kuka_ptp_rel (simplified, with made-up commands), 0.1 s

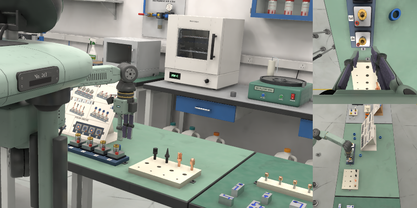R joints -43 108 87 86 72 95 -120, 780 -17 112, 0 0 -100, 97 -23 0, 33. Torso joints 606. Base. Camera -605 -614 584, 92 31 -22, 34 -94 7

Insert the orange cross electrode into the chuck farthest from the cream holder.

PTP_REL {A1 2.78, A2 0.28, A3 0.39, A4 -1.03, A5 -0.24, A6 -0.03, A7 -1.69}
